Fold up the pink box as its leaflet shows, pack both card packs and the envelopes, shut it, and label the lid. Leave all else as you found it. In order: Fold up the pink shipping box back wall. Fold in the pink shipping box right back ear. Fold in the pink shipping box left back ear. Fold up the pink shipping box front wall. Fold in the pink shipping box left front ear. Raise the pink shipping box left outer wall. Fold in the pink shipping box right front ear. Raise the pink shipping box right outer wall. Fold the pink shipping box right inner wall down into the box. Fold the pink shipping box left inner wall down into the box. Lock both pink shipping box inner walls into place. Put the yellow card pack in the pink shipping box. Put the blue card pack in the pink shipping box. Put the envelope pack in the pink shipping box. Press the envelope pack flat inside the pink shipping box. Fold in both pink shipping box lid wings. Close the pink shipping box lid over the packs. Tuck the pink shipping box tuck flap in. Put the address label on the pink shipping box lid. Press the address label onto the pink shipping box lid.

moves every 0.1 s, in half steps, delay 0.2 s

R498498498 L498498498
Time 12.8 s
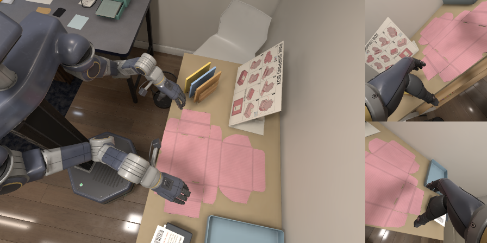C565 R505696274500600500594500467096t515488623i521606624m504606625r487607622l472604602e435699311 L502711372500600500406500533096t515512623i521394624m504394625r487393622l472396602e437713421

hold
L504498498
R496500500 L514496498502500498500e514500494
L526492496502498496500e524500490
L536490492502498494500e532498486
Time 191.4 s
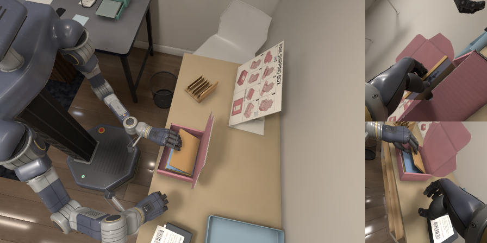C565 R486711260500600500581500558042t515519624i521575625m504576625r487575622l472578610e411711250 L511721319583551477458584534005t516462624i521441625m504444625r488447621l472445609e411733402

L502502502494494532500t500501500i500498500m500498500r500498500l500498500
L500502502496494532500t500502499i500496500m500497500r500497500l500497500
L500502502494496532500t500502499i500495500m500496500r500495500l500495500
L500504502494496532500t500508499i500492500m500491500r500488500l500491500
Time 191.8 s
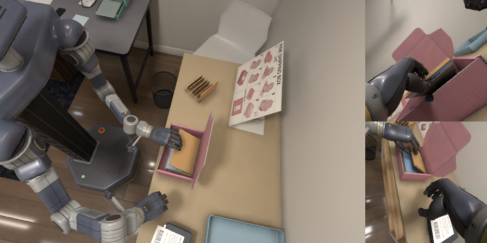C565 R486711260500600500581500558042t515519624i521575625m504576625r487575622l472578610e411711250 L511722319573565478441575530009t516465625i521440625m503443625r488446621l472444609e417733400

L500506502502496532500t499518500i500485501m500485501r500483500l501485500
L498506500508498530500t499518499i500489500m500486500l500485500
L498506500510500528500t499514499i500495500r500491500l500489500
L498508500510500528500t500508499m501497500l500494500e550486485
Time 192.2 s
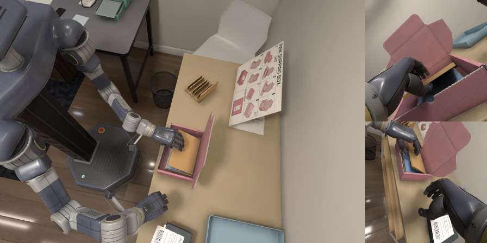C565 R486711260500600500581500558042t515519624i521575625m504576625r487575622l472578610e411711250 L511724319555581480424559527035t515479624i521427625m503430626r488431621l473431610e424731397

L500510500510500530500t500503500
L500510502510500530500t500499500
L498512500510500530500t500496501
L498514502512500532500t500494501
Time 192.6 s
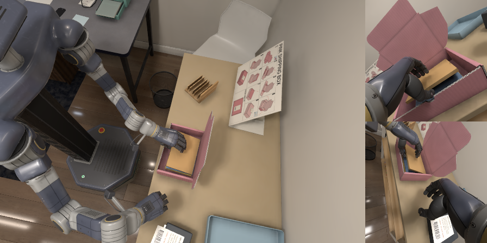C565 R486711260500600500581500558042t515519624i521575625m504576625r487575622l472578610e411711250 L510727319536592487413539531050t515490623i521425625m504425625r488425621l473423610e435728393

L498516502512500534500t500494501
L498514500510500532500
L498508500506500520500
Lt500499500
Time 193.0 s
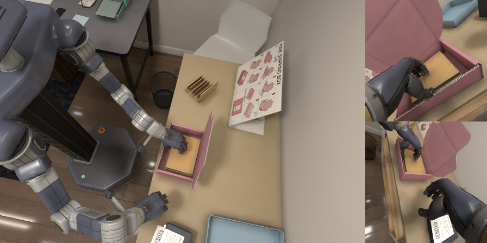C565 R486711260500600500581500558042t515519624i521575625m504576625r487575622l472578610e411711250 L509731319513599496407513534043t515483624i521425625m504425626r488425621l473423610e444723388

hold
L498498504500500500500
hold
L500492502
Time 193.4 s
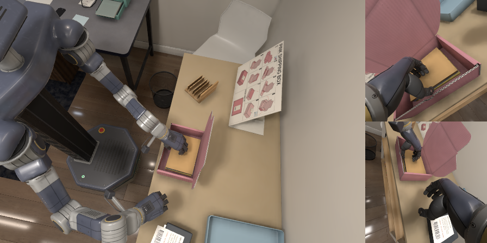C565 R486711260500600500581500558042t515519624i521575625m504576625r487575622l472578610e411711250 L509732319506600498406507534042t515482624i521425625m504425626r488425621l473423610e445723387

L500460500
L498426504500502500500
L498418516500510500500
L498428530502518502500
